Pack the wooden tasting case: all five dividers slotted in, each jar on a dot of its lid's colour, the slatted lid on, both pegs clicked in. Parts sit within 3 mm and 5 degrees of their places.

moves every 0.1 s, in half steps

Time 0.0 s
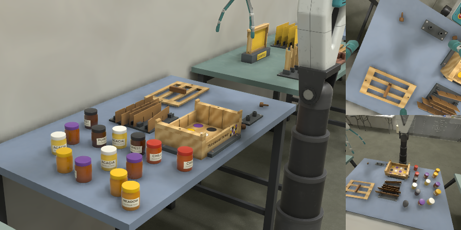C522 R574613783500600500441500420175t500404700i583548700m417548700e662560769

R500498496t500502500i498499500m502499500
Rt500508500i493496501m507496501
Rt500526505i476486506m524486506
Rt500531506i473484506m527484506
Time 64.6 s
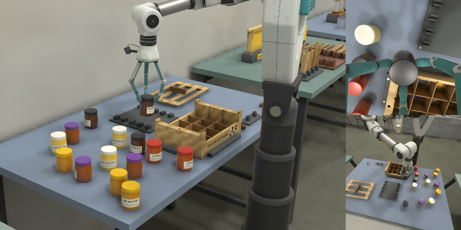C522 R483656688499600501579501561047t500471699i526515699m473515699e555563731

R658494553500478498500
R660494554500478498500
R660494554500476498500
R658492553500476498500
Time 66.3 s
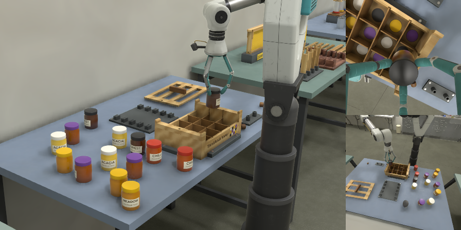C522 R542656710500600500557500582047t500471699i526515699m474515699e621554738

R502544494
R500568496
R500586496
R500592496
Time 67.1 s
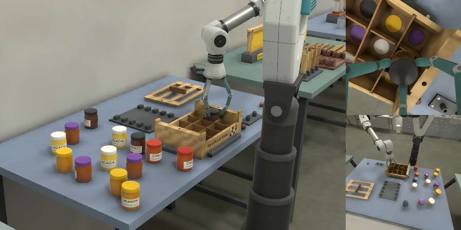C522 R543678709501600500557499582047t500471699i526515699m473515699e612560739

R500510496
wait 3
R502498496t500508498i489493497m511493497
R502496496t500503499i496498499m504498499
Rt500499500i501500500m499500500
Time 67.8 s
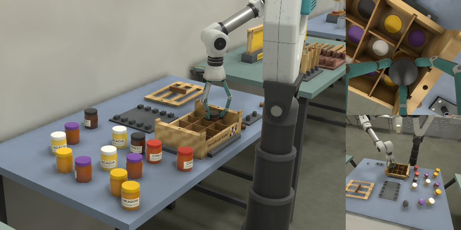C522 R542680709500600500557500582048t500470699i527515699m473515699e611560739

R502492498t500499500i501501500m499501500
R500478498t500498500i501501500m498501500
R498460496i501501500
R487440491t500499500
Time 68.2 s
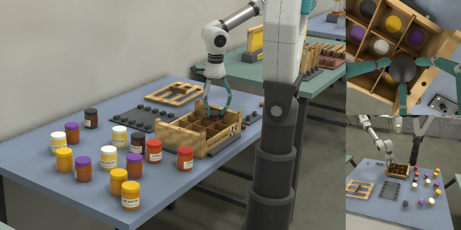C522 R542676709500600500557500582052t500467699i528516699m471516699e613559739

R469432481i501501500
R435444466t500499500i501501500m500501500
R398464449
R371484439
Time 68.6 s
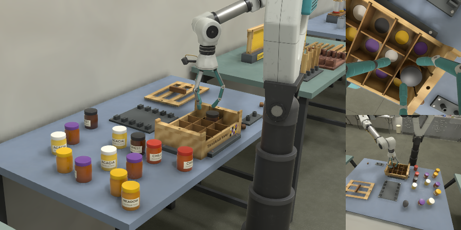C522 R531668704500600500557500582054t500467699i529517699m471517699e606559740

R355492432m499500500e346528499
R353496430e342522489
R353496430
R355498430t500499500
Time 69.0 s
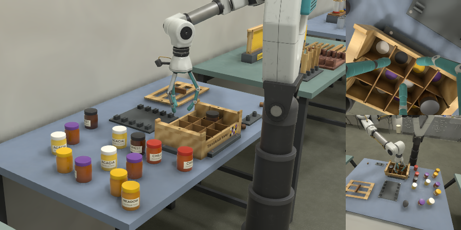C522 R507668693501600500557499582055t500466699i529517699m470517699e579564739

R355496430500502502500
R355496430
R356496428
R355498430500500502500
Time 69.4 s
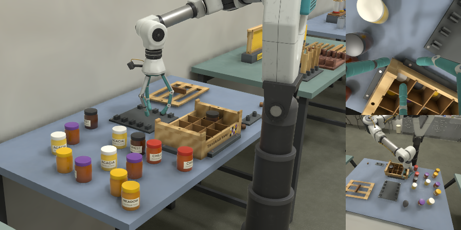C522 R483667682501600500558499581055t500466699i529517699m470517699e555568730

R355498430
R363506432
R377514439
R411526454
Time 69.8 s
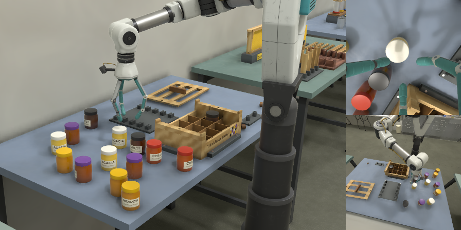C522 R460669671501600500558500582055t500466699i529517699m470517699e535571717

R450534474
R481528488
R496516498
R500504498
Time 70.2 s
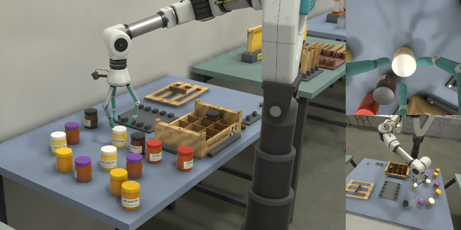C522 R456673669500600500558500582055t500466699i529517699m470517699e530574711

hold
hold
hold
R502506498t500497500i503502500m498502500
R500518498
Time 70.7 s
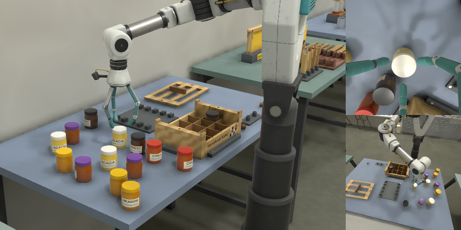C522 R456674670500600500558500582058t500464699i531518699m469518699e530574711

R500530498i502501500
R500536498
R502534498
R502526498
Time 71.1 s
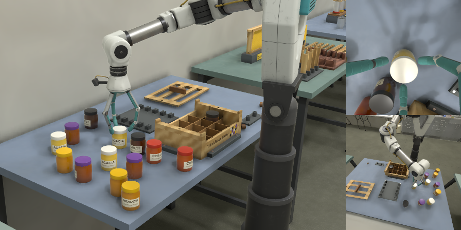C522 R456680670500600500558500582060t500463699i532518699m468518699e530577709

hold
hold
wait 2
Rt500504500i496498500m504498500
hold
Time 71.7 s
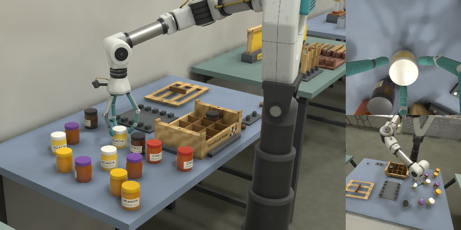C522 R456681670500600500558500582059t500464699i531518699m469518699e530578709

Ri496498500m504498500
Rt500504500i496498500m504498500
Ri496497500m504498500
Rt500504500i500499500m499500500
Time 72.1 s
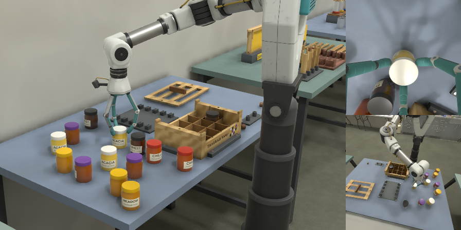C522 R456681670500600500558500582050t500469699i527516700m473516699e530578709

Rt500500501i499499500m501499500
Rt500504499i492496498m507496498
Rt500509498i486493497m514492497
Rt500512497i483491495m516490496
R500488498m516491496
R500472498e498482506
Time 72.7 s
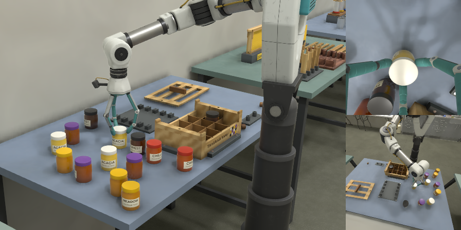C522 R456681670500600500558500582047t500470699i526515699m474515699e530578709

R500448498
R502424498
R502406498
R502398496
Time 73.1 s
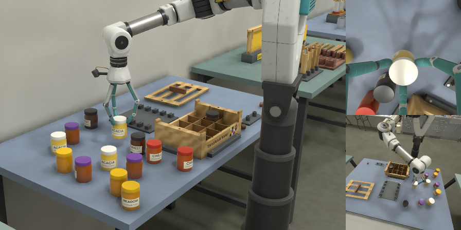C522 R456669670500600500558500582047t500470699i526515699m474515699e530572712

R508400499
R522404504
R551420514
R588440527
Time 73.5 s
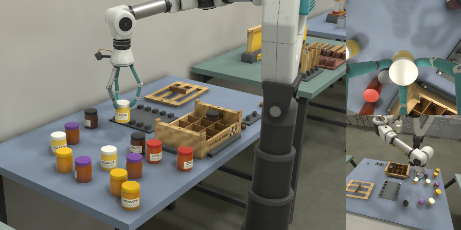C522 R460655671500600500558500582047t500470699i526515699m474515699e533565716

R621462540
R642480548
R652490551
R656496549
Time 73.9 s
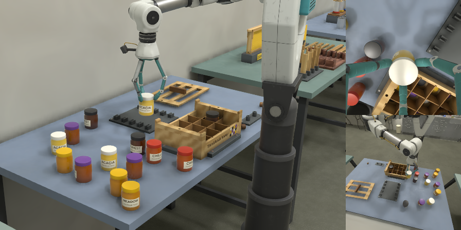C522 R483652679499600500558501582047t500470699i526515699m474515699e551562729

R658498549
R658498549e650480551
R658496549
R656496549
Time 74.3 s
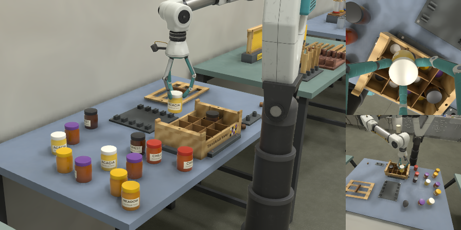C522 R509652688499600500558501582047t500470699i526515699m474515699e576559738

R651502547
R641512544
R613526536
R572538522i485491496m516493496
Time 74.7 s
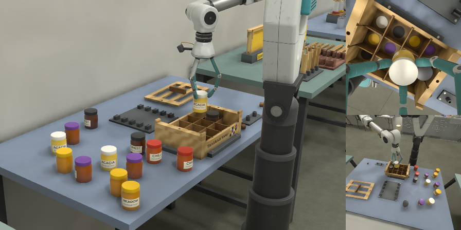C522 R531655696499600500558501582047t500470699i526515699m474515699e601557741

R535536509
R512524501
hold
hold
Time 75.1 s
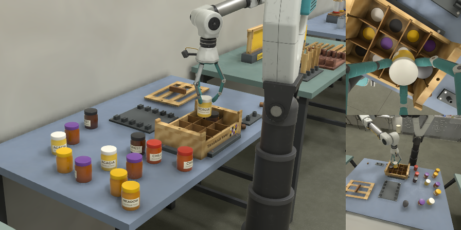C522 R534659697500600500558500582047t500470699i526515699m474516699e605558740

hold
hold
R500504496
R500514496500498498500
R500536496
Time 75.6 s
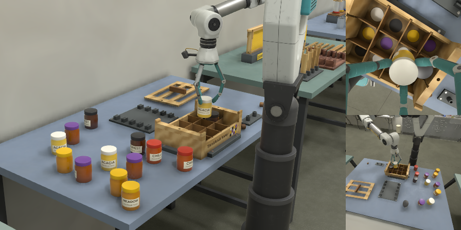C522 R534660697500600500558500582047t500470699i526515699m474516699e605558740

R500556496
R500574498
R502580498
R502568498
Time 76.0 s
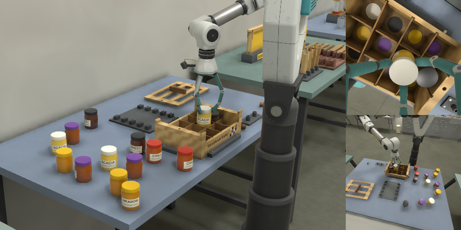C522 R534671697501600500557500582047t500470699i526515699m474516699e601562740

R502552496i484492495m515491496e484512499
R502532496
R500516496
R500506498
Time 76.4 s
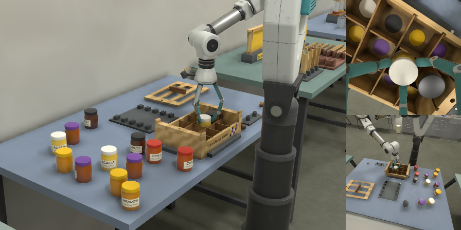C522 R534679697501600500557500582047t500470699i526515699m474515699e598564740

R500502498
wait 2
Rt500508498i488493497m512494497
R500496496t500503499i496498499m504498499
Rt500499500i501500500m499500500
R500492496t500499500i501501500m499500500
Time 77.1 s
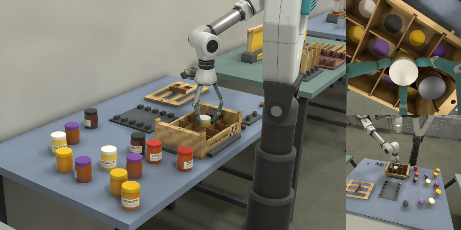C522 R534679697501600500557500582050t500469699i527516699m472516699e597564740

R500476496t500498500i501501500m499501500
R498458496t500498500i501501500m499501500
R487440487502496500500m499501500
R468432475502492500500
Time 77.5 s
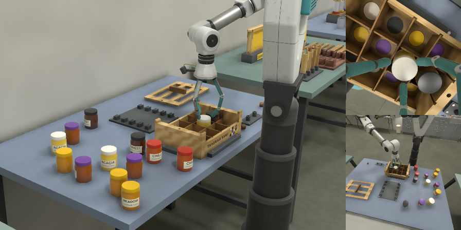C522 R532673696501600500556500583053t500467699i528517699m471517699e599562740

R432444452500484500500t500499500i501500500
R400466429500476500500t500499501
R373484413500468500500t500499501i501500500e349522481
R364494404500466500500e336522468
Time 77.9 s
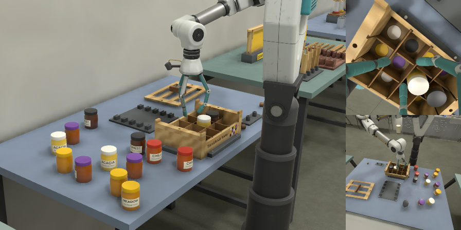C522 R516667685501600500544500590054t500466700i529517699m471517699e583564739

R362496402500464500500e337518456
R362496402500466502500
R362496404500464502500
R364498404500466502500
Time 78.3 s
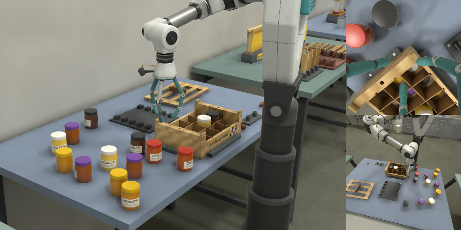C522 R493667670501600500526499597054t500466700i529517699m471517699e555567730

R369504409500466502500
R383514416500470502500
R417528439500478502500
R451538464
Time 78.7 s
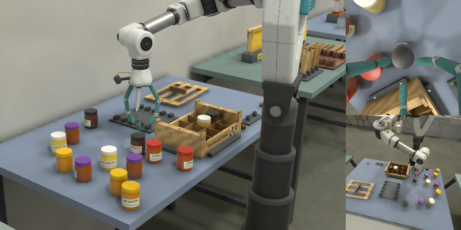C522 R475670657501600500510500600054t500466700i529517699m471517699e536571717

R481532484
R494518496500498502500
hold
R502500498
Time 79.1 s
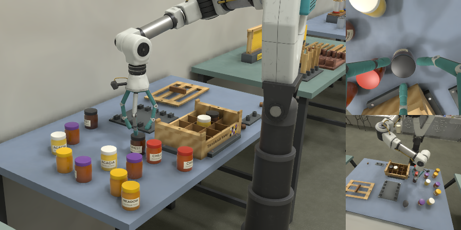C522 R473674656500600500508500600054t500466700i529517699m471517699e534573715

hold
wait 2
R502506496t500497500i503501500m498501500
R502516496m497502500
R502530496i502501500
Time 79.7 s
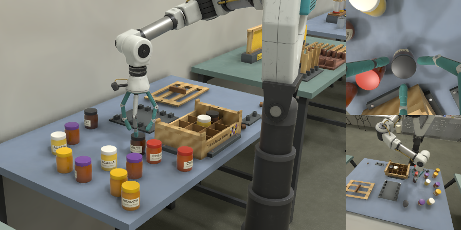C522 R473675656500600500508500600059t500464700i531518699m469518699e534574715

R502536498
R500534500
R500526498
hold
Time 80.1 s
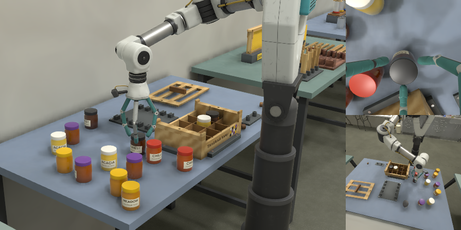C522 R473681656500600500508500600060t500463700i531518699m468519699e534577713

hold
hold
R502498498
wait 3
Rt500503500i498499500m502499500
Rt500505500i496498500m504498500
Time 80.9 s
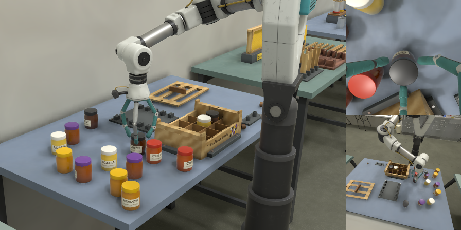C522 R473682656500600500508500600058t500465700i531517699m469518699e534577713

Rt500505500
Rt500505500i496498500m504497500
Rt500505500i496498500m504497500
Rt500505500i496498500m504497500
Rt500503499i497498499m503498499
Rt500507498i491495498m509495498
Rt500512497i485491496m515491496
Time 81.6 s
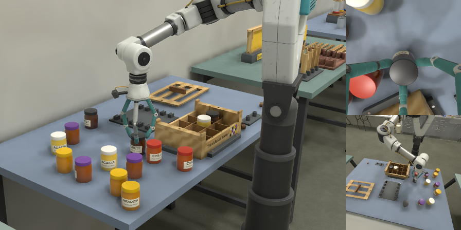C522 R473682656500600500508500600047t500471699i526515699m473515699e534577713

Rt500513496i484491495m516491495
R500494498
R500478498t500512497
R500456498
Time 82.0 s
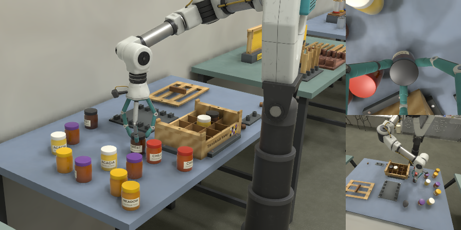C522 R473680656500600500508500600046t500472699i526515699m474516699e534577713

R500428496
R502410496
R506398499e504444520
R514396499500496500500
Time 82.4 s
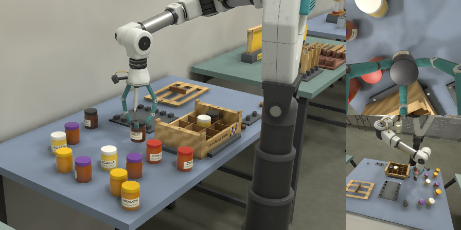C522 R474666656500600500508500600046t500472699i526515699m474516699e534571716

R540406501500490500500
R574422504500480500500
R616446510500470500500
R645468514500462498500
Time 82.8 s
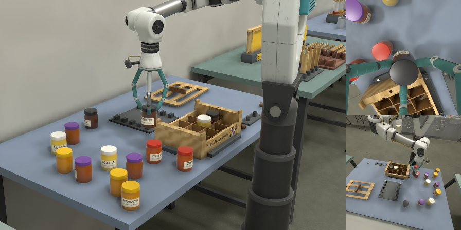C522 R486655658499600500497500600046t500472699i526515699m474516699e541563723

R665484516500456498500
R671492516500454498500
R671494514500454498500
R663496514500456498500e611486543
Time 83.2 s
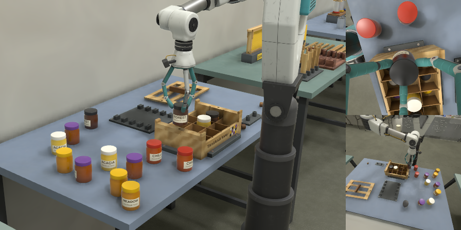C522 R514654661499600500471500596046t500472699i526515699m474516699e558561733

R628502509500466498500
R588510505500476498500
R546510500
hold
